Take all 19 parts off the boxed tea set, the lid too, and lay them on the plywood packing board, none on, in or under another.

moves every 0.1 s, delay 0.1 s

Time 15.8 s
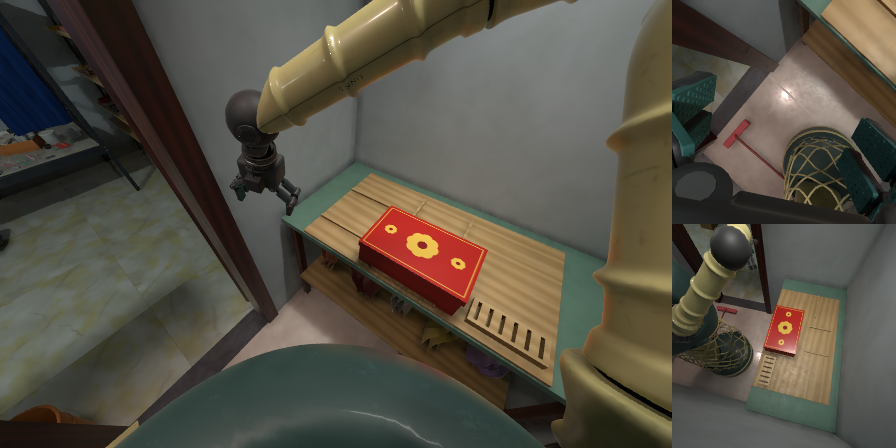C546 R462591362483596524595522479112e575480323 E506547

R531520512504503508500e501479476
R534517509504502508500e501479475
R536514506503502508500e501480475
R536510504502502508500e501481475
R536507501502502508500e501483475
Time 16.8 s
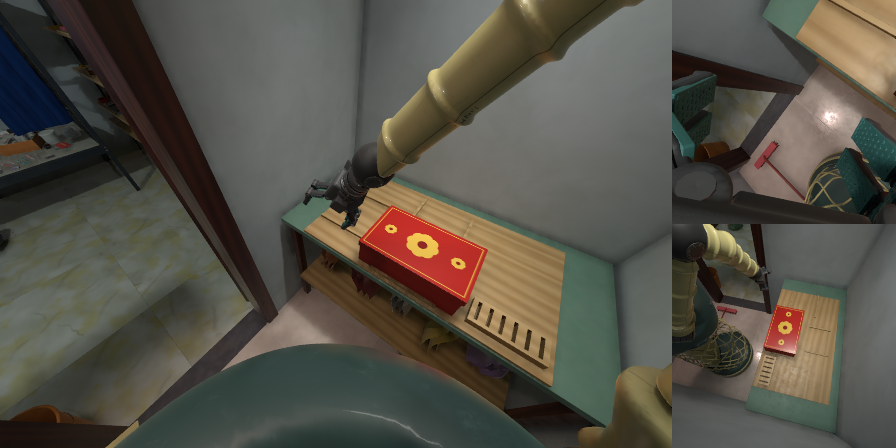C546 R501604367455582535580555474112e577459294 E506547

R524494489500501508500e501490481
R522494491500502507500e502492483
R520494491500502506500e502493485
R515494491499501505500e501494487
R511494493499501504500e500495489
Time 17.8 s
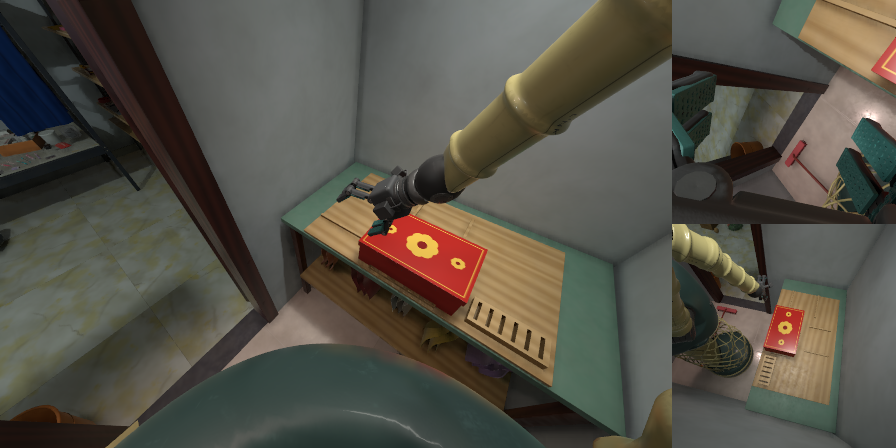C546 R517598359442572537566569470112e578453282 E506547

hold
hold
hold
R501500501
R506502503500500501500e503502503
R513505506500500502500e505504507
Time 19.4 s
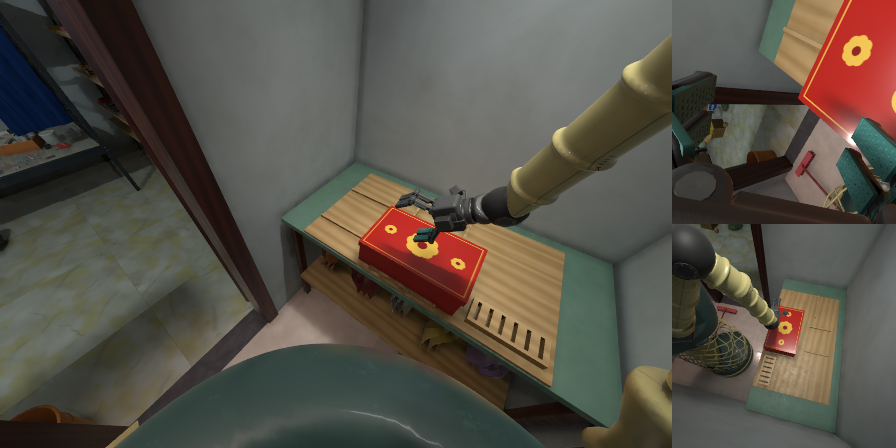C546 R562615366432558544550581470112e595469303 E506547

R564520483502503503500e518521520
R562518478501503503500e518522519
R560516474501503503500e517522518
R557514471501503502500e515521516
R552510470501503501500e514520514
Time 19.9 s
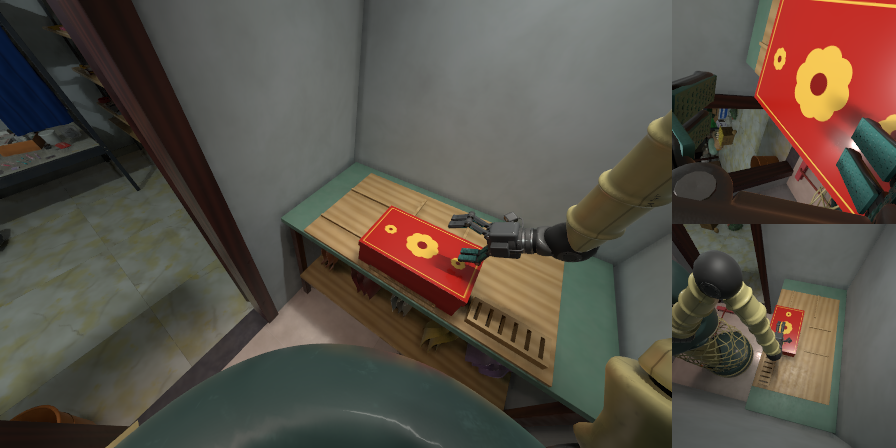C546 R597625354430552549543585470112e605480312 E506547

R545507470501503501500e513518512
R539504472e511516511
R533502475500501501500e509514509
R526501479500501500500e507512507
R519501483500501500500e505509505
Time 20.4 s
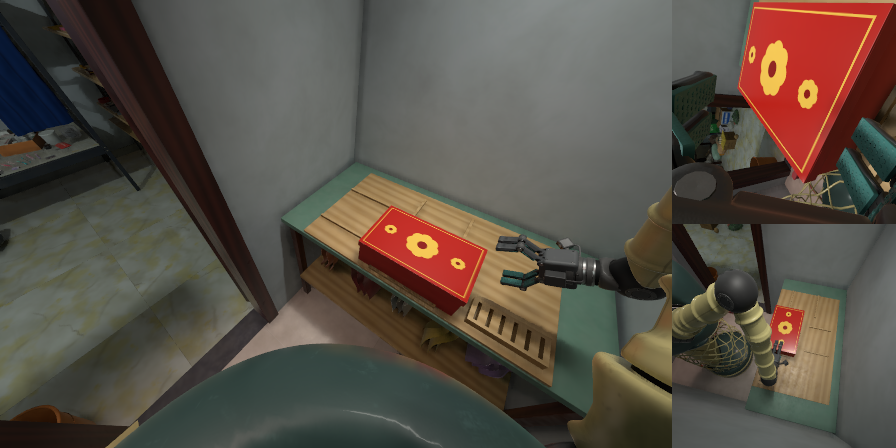C546 R619627340431550552540587469112e611488317 E506547

R511499489e504506503
R505499494e502503502
Re501501501
hold
hold
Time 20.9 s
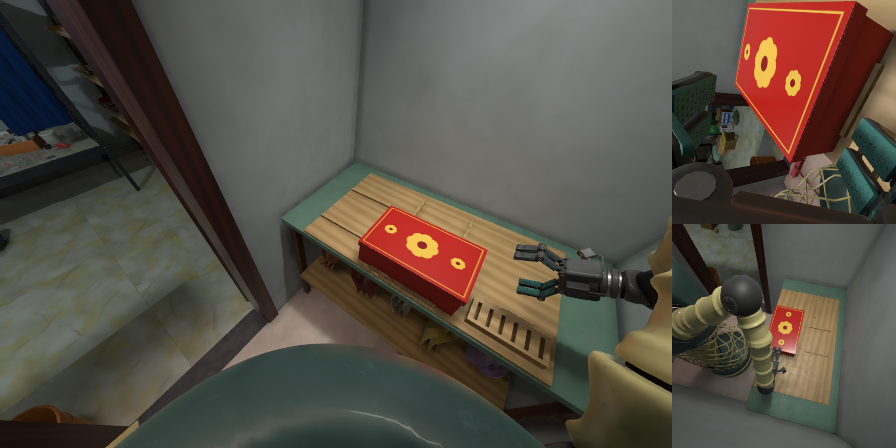C546 R625627335432550553539587469112e613490318 E506547

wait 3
R499499500
hold
hold
R499500500
E488500
E464500
E437500
E425500
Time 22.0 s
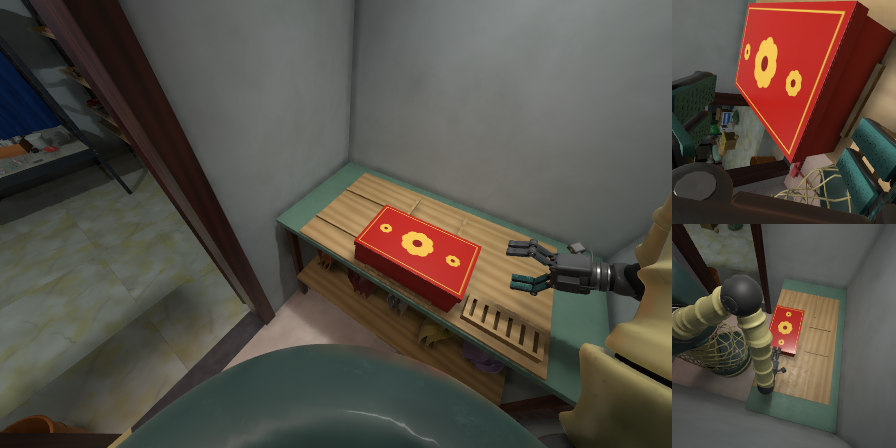C546 R616627345427550547542587472112e605490327 E501547

E434500
hold
hold
hold
hold
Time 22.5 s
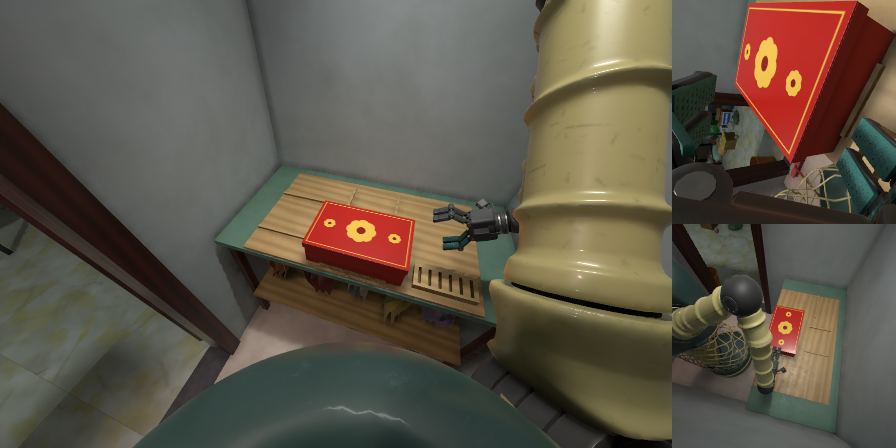C546 R582627370418550526548587485112e576490351 E486547

hold
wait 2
R499506500502501504460
R499514500503501509460e531520508
R500522501504500513460e543532512
R500527501505500515460e552540511
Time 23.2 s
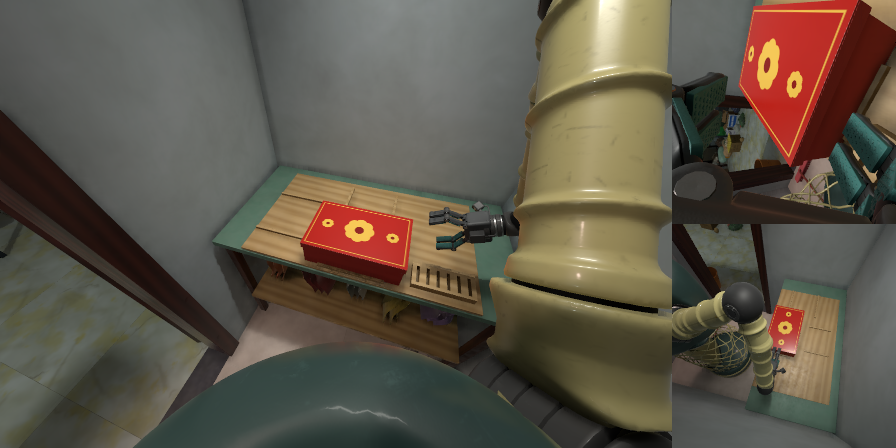C546 R581630371415544528542590486089e583494353 E486547

R499528500505500516472e554545509
R499527499505500516500e551549507
R497527500505500516500e546550506
R496525501505500514500e540548503
R493519503504501511500e527537502
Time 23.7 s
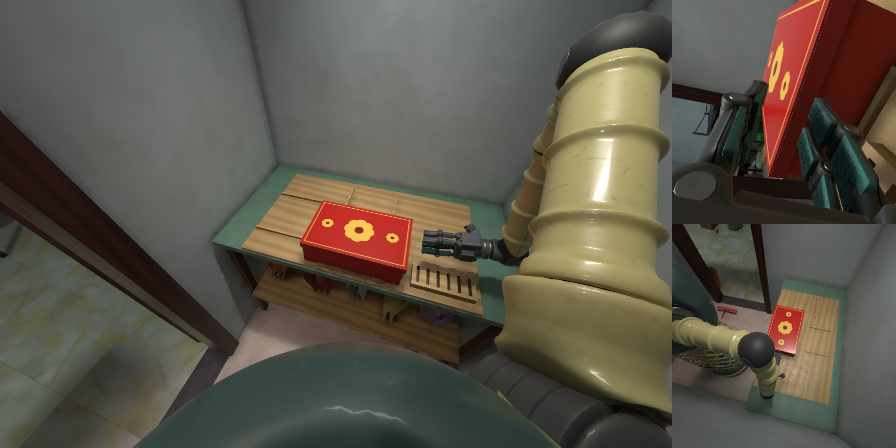C546 R580645371405514530513599495040e610520358 E486547

R489513503502501507500
R486506503501500504500
R485502504
R485501504
R486500504
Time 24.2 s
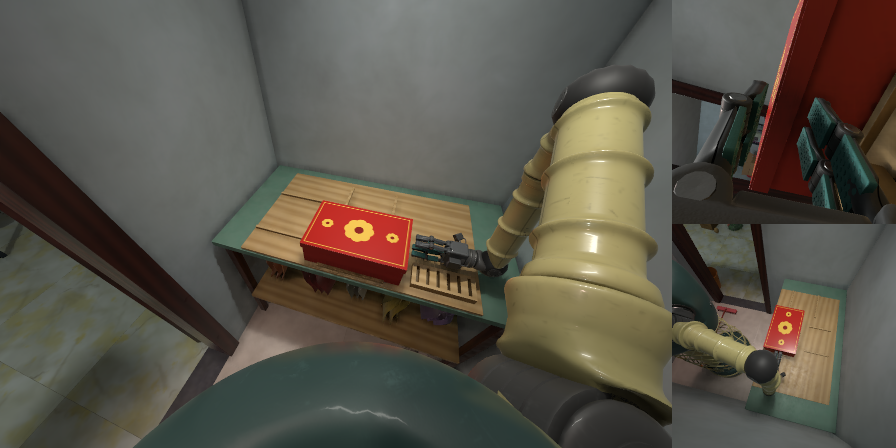C546 R574652373405500530500600500040e617532359 E486547

R491500502
hold
R498499500
hold
R498499500500500500460
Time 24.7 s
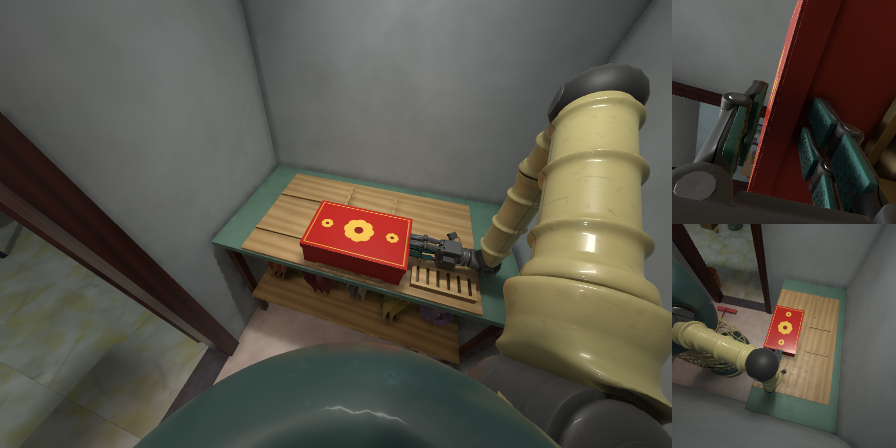C546 R571652374405500530500600499041e616532360 E486547

hold
hold
R499500500
R499498500e498500501
R499487500e496489498
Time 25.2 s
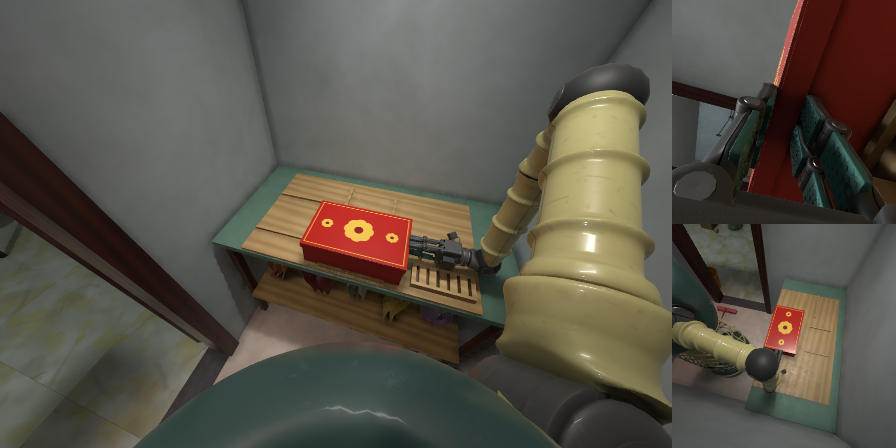C546 R571652374405501530500600499025e616531360 E486547

R499476500e495478494
R499471499501500501500e496476492
R499474499e497479492
R500485500
R500495500
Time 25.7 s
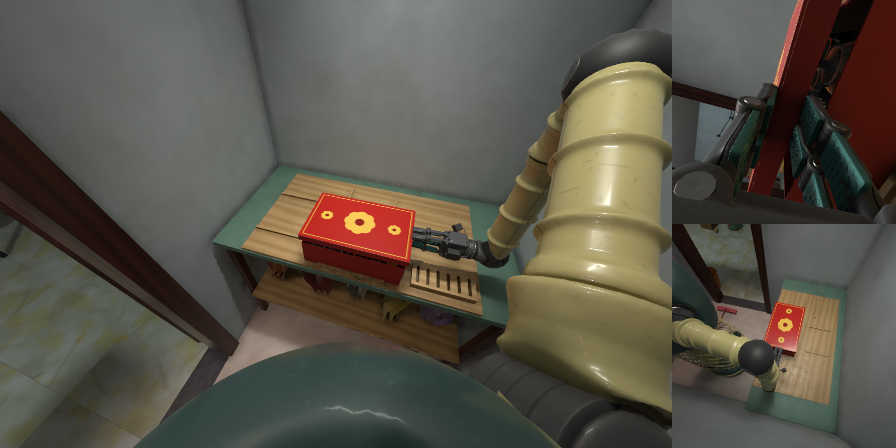C546 R571640374405501531501600500025e613521357 E486547

hold
hold
R503499512
R508499527e499504502
R512500539e498506504
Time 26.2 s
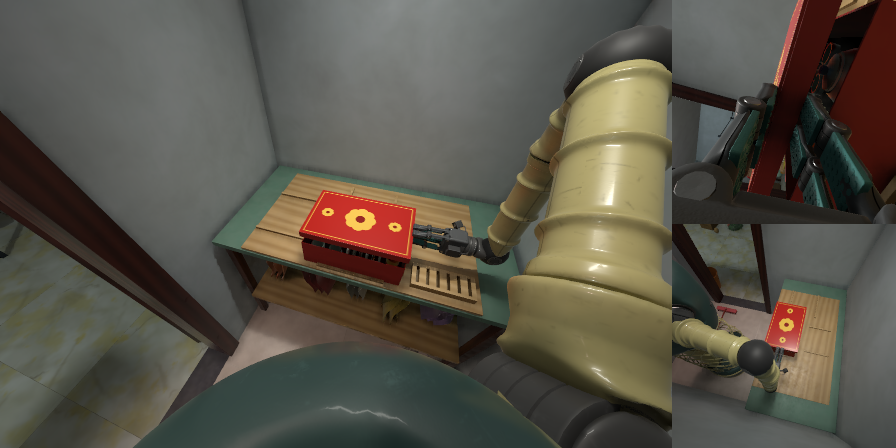C546 R572640378405501530501600500025e613520356 E486547

R513500545e499508504
R514499547e500509504
R515499548e500511505
R514498548e501512505
R514499548e501514506
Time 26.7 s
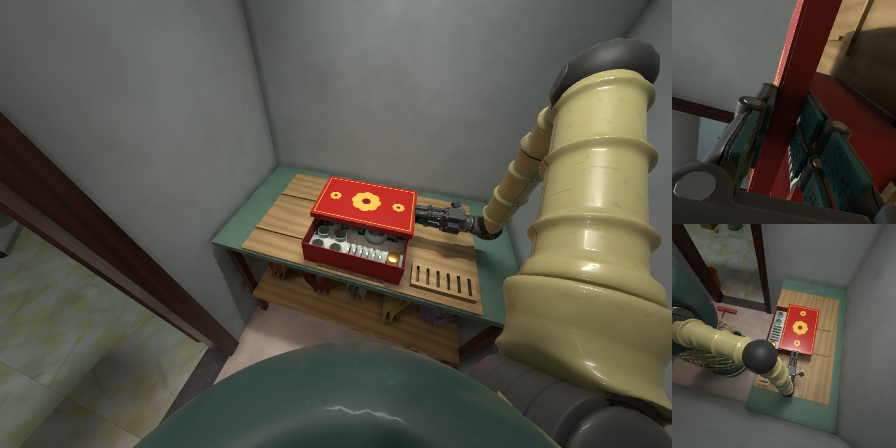C546 R581640406404501529501600500025e611525359 E486547

R514499548e501516506
R514498547e501517506
R514498547e501520507
R513500546e498521508
R508506539499501496500
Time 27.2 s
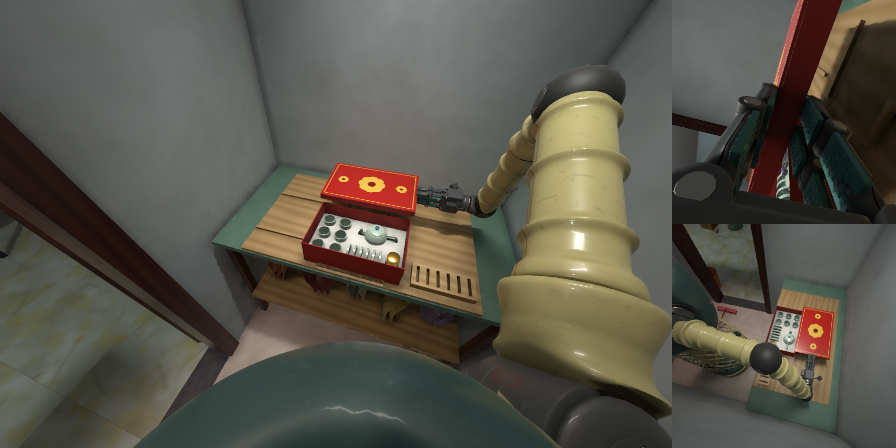C546 R589640433404501529501600500025e610535364 E486547

R502513530497501491500
R496516517497501488500
R493517506497501488500
R495517501497501491500
R497514500498500495500e487504506
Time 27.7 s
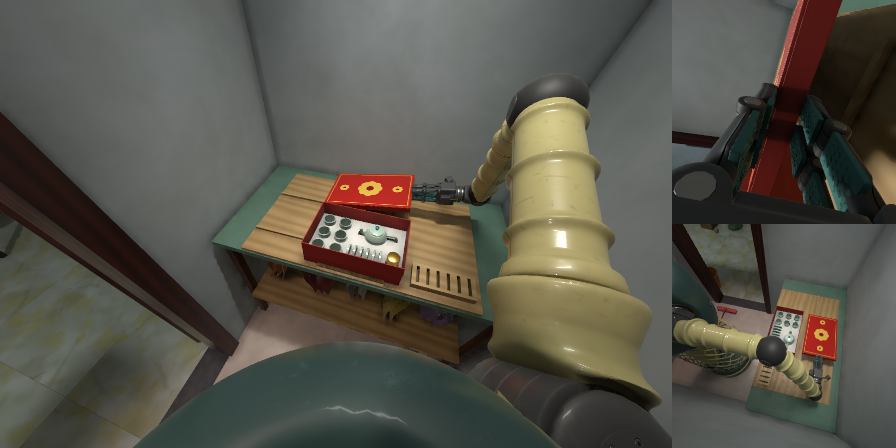C546 R588649441407522530521598493025e602537368 E486547

R499508499e493503503
hold
hold
hold
hold
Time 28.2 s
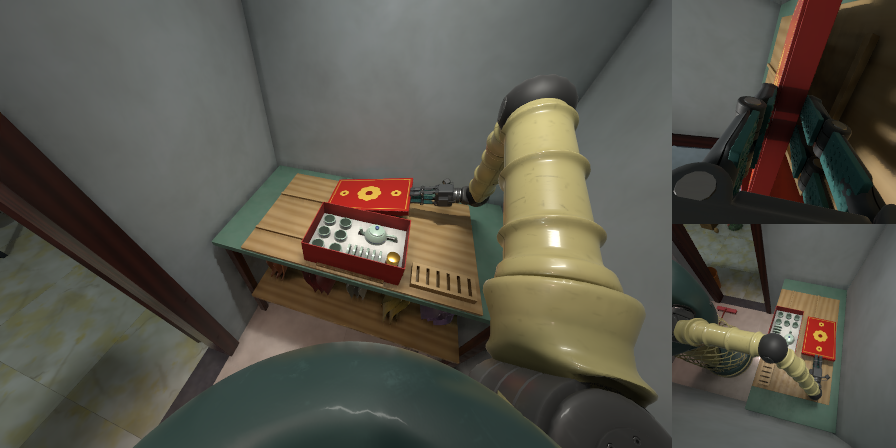C546 R587651441408524530523597493025e600538369 E486547

R499500500500500500515
R500500500500500500508
hold
hold
R500503499500500498500
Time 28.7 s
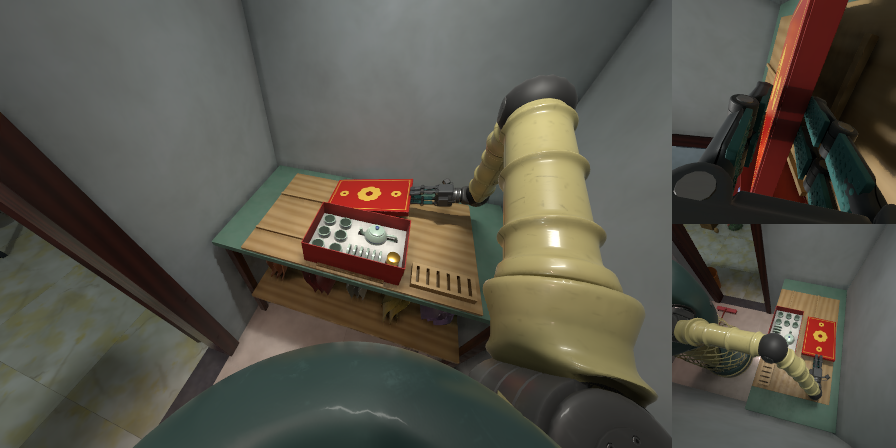C546 R588651441408524529523597492033e600538369 E486547

R500510499498500494500
R500517499497500491500
R501522499497500489500
R501524499496500488507e479506509
R499524500496500488500
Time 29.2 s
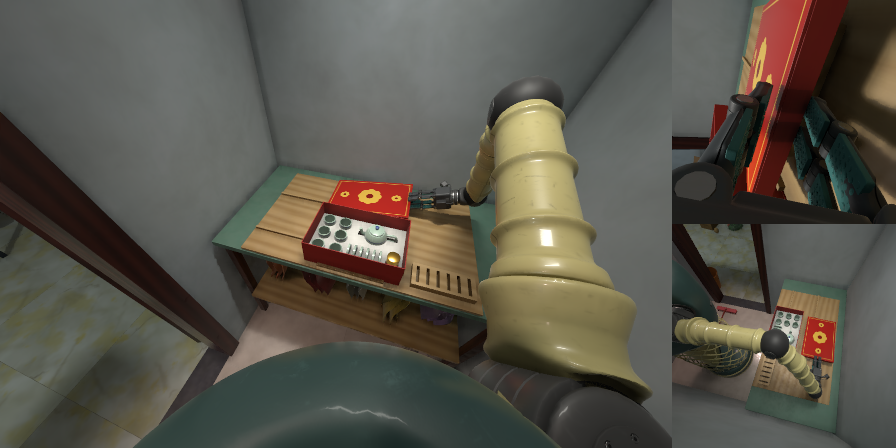C546 R588661441413541528539591487035e593540372 E486547

R502519499497500490500
R510510496498500494500
R515500493499500497500
R513491493499500497500
R508479492499500496516e491478496
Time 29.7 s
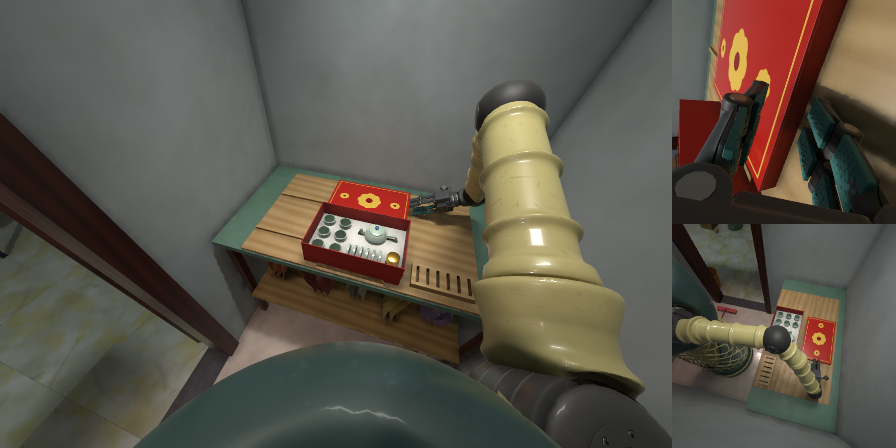C546 R593665439418551526549586484040e590539372 E486547

R503465491498500494500e482463493
R500456489498500492500e477454490
R500452487497500491500e473452487
R500453487497500491500e471454485
R499453489497499492500e470457484
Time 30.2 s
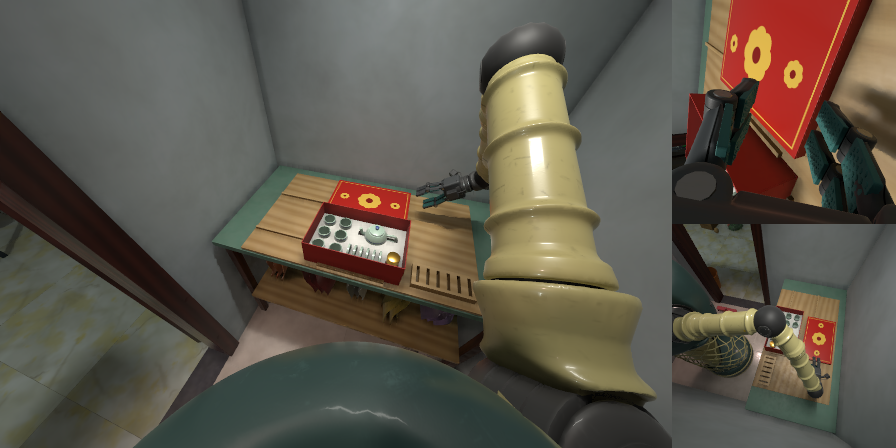C546 R595642433427563524560577480056e578515366 E486547

R499457490497499493500e473464486
R499467492498500494500e478473488
R500480495498499496500e486485492
R500492498e494495497
hold
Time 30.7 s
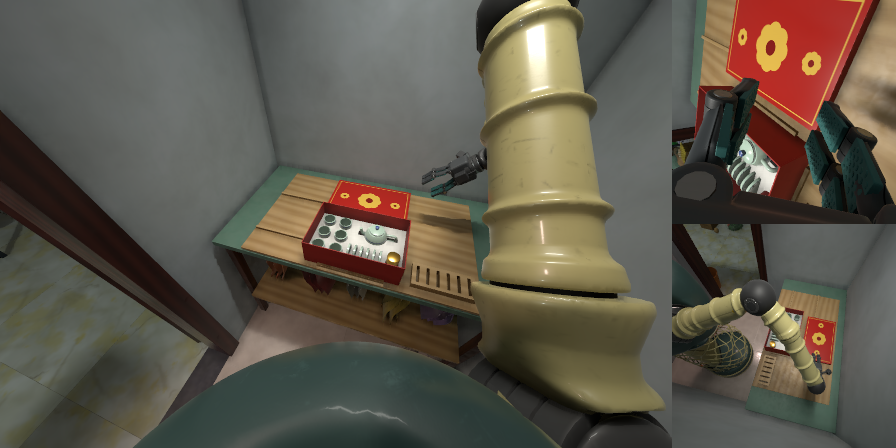C546 R595627430433571522567571478056e569503361 E486547

R499500500
R498499500
hold
R500499499
R499501497500500499500
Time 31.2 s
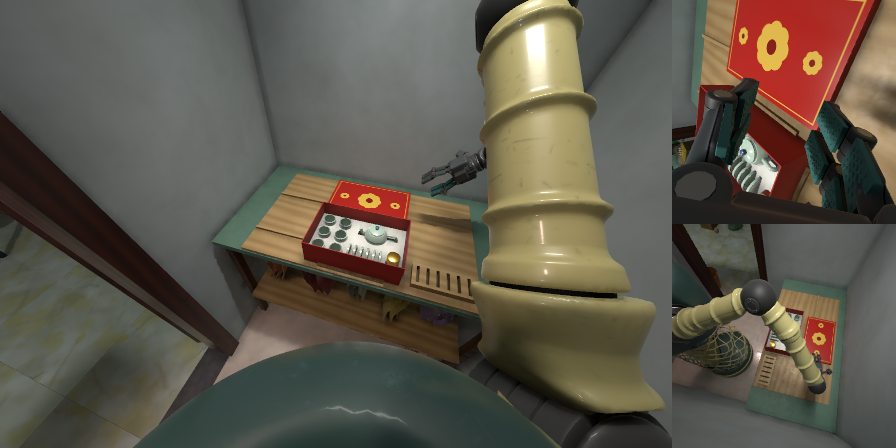C546 R595628429432571521567571478056e568503361 E486547

R494502493500498498500e497495497
R487503487499495496500e497491494
R480505480498492494500e494486492
R475508473497489492500e491483489
R471507467498486490500e489479486
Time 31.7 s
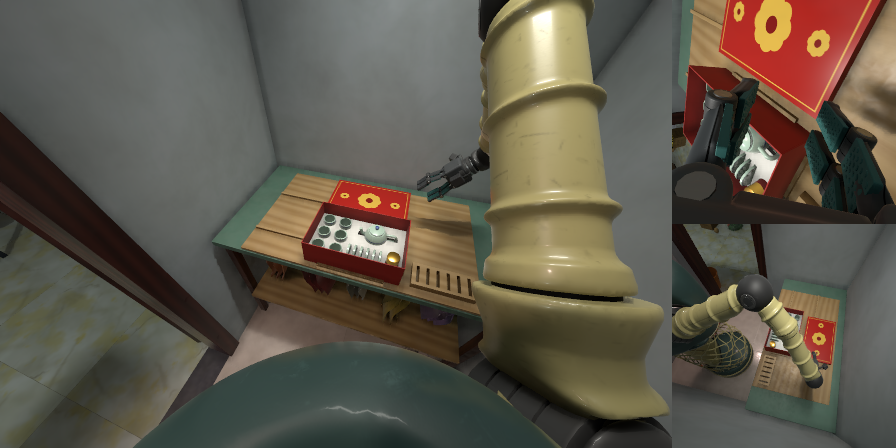C546 R587631421437577512575564485056e566497357 E486547

R468507461498483489500e487476483
R467505457499479487500e487473480
R467503453500475486500e485471477
R469501452502473486500e484471474
R471499453504471486500e483471472
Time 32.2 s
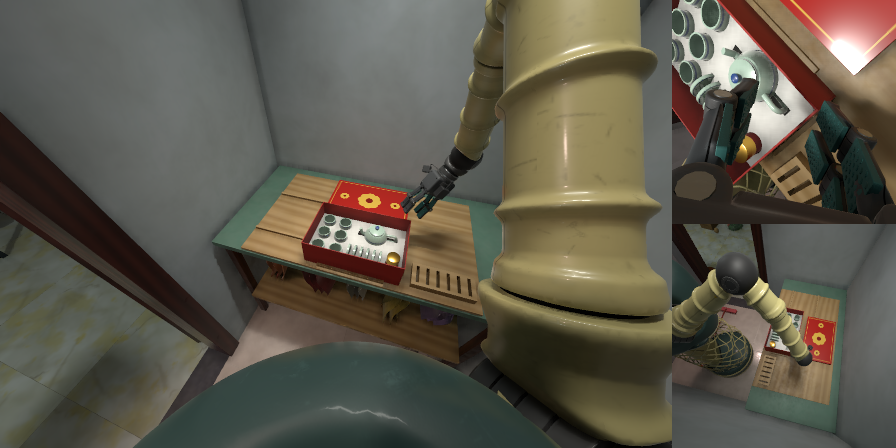C546 R570634397457590491588544520056e559482345 E486547

R473496455505468486500e483471470
R476494458507467487500e484472469
R479493463508468488500e484475469
R480491468508469490500e485477470
R482491473508471492500e487480472
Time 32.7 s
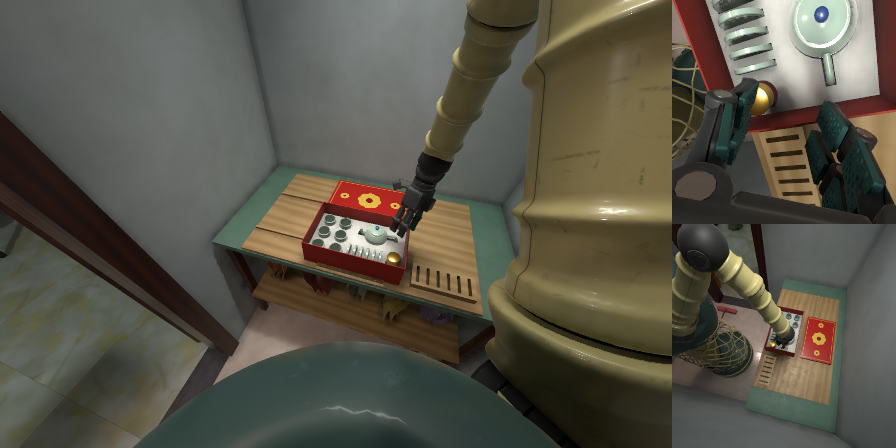C546 R558631377485598487570520569056e553469332 E486547

R484492478508474493500e489483475
R486493482508478495500e492486478
R488493486506482496500e494489482
R491495490504486497500e496492487
R494497495503492499500e498496492
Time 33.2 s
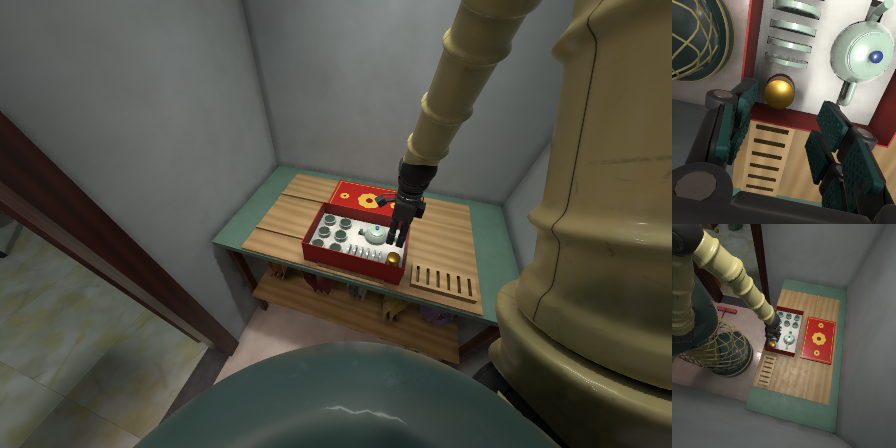C546 R550627366499600498535502594056e547461319 E486547

R498499497501497500500
hold
R500500500
hold
hold
R500509500
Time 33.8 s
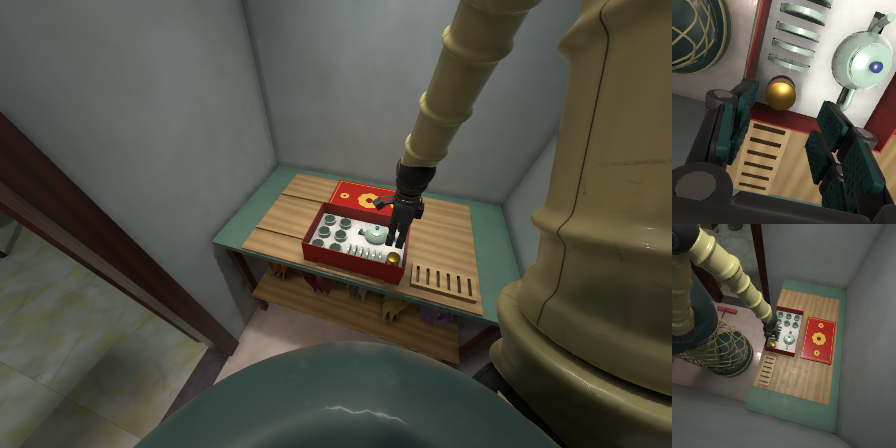C546 R549627365500600500531500595056e547459316 E486547

R500522499
R500535500
R500543501
R500540500
R499532499
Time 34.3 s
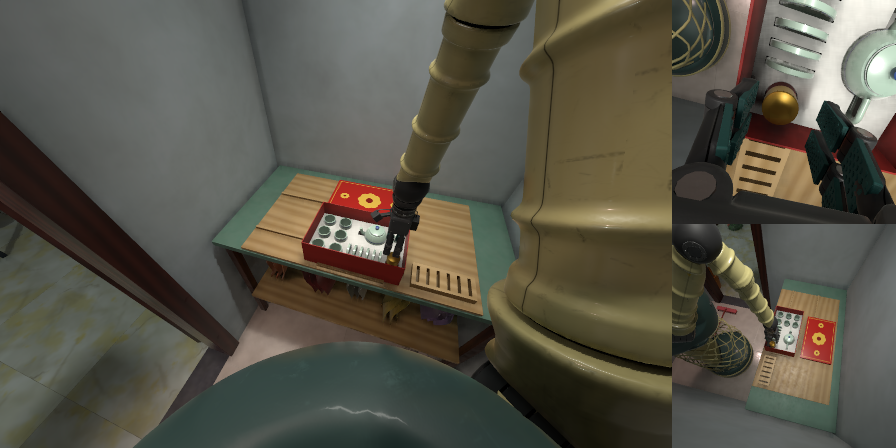C546 R549644365500600499531501595056e548471334 E486547

R499522498
R500515498
R500508499
R500503500
hold
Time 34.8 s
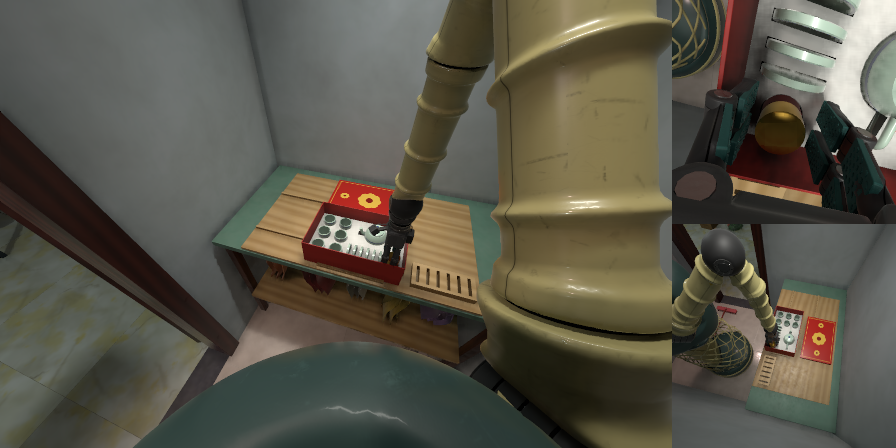C546 R549653365500600500531500595056e549478341 E486547

hold
R500499500500500500460
R500500500500500500460
R500500500500500500460
R499500500500500500490
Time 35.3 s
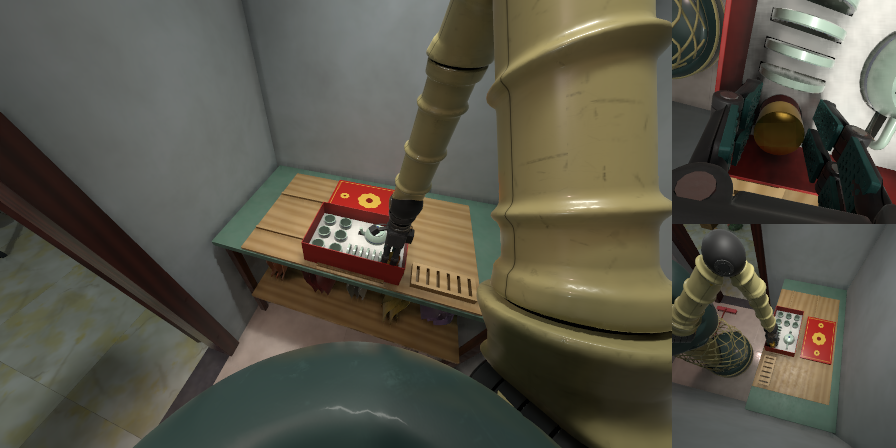C546 R549653365500600500531500595044e549478341 E486547

R501500499501500501490
R505499498502500505490
R509499497502500508500
R510499497502500508500
R509499497502500505500
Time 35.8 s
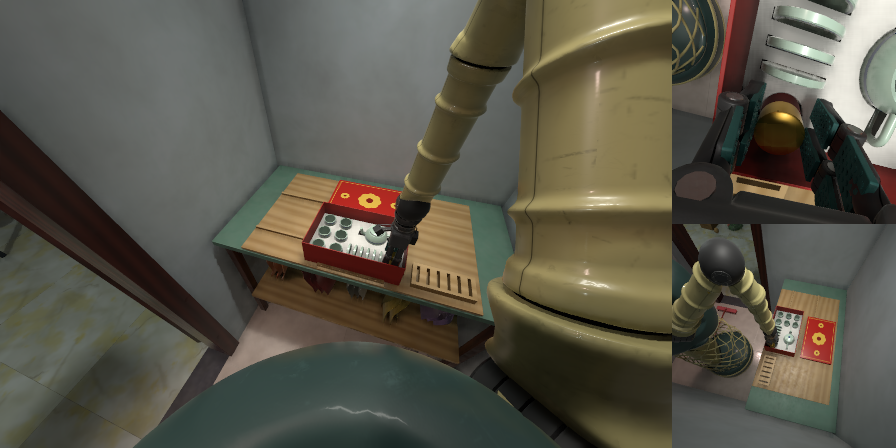C546 R551652365493600502531500595044e562477341 E486547

R505498498
R503497499
R502495499
R502494499
R500494500
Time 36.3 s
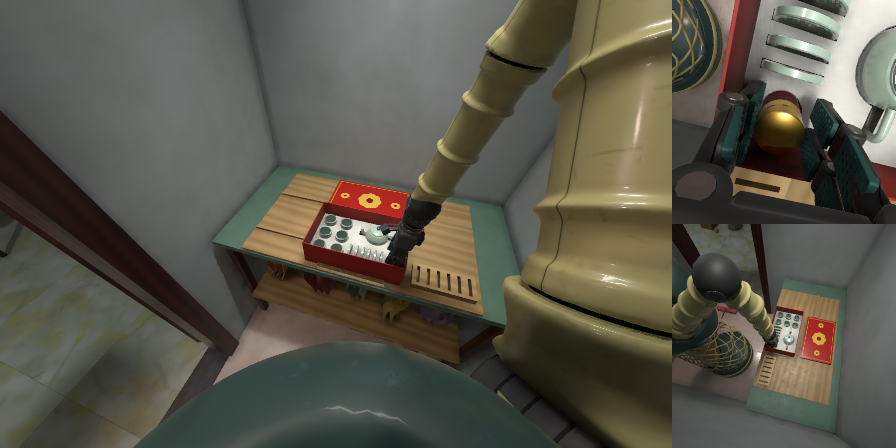C546 R553651364488599504531500595044e572477339 E486547

R498491500499500498500
R495486501498500494500
R492482502497500492500
R490479502497500493500
R493481501498499495500
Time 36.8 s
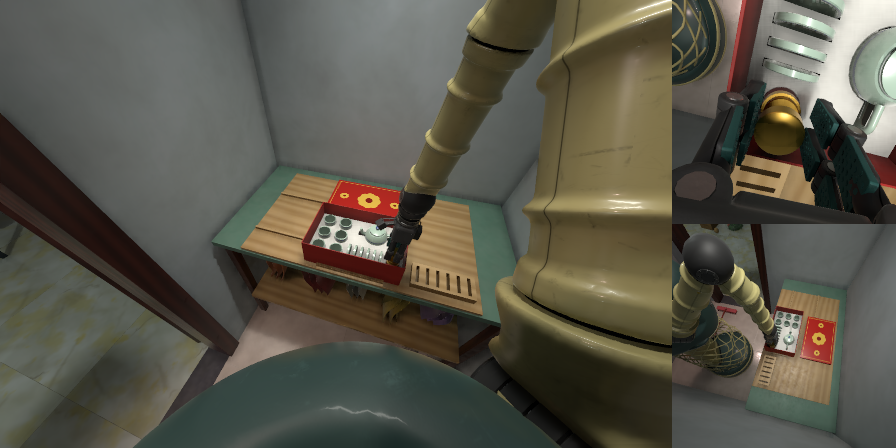C546 R551645365495600502531500595044e558471334 E486547

R499489501
R500497501500500499500
hold
hold
R515500501
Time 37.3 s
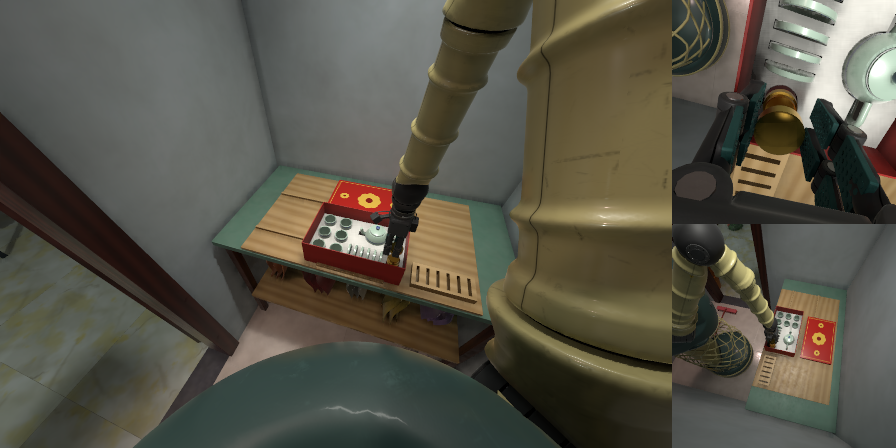C546 R549640365500600500530500595044e548468329 E486547

R532501503e522501503
R544503505
R550504506
R552506506
R553508506
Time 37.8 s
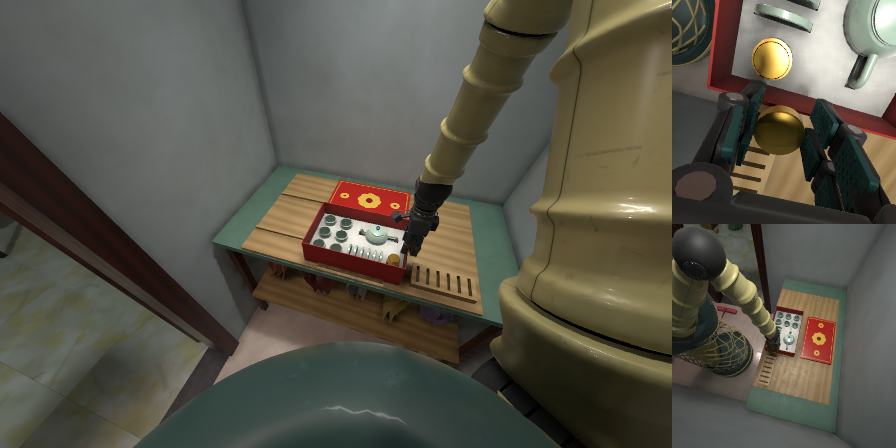C546 R570641368499600500530500595044e568470331 E486547

R552512506
R551516505
R549519505
R545523505
R540531504
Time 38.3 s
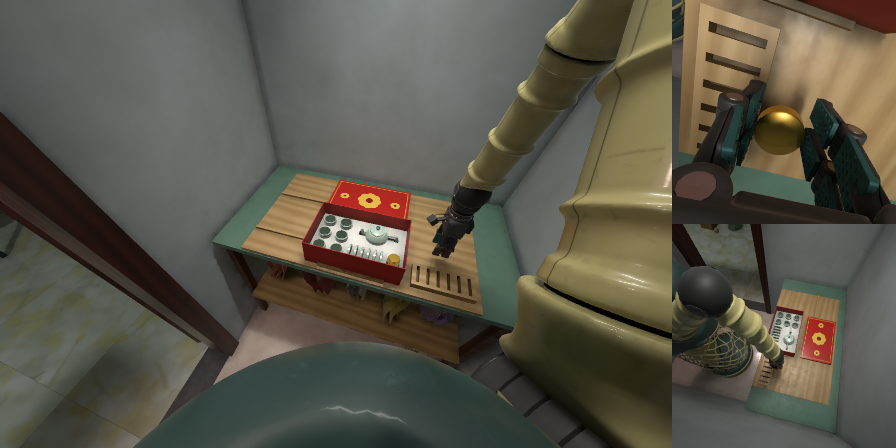C546 R596649371499600500530500595044e586477335 E486547

R533537504
R521537503
R509532500
R502523499
R500515500
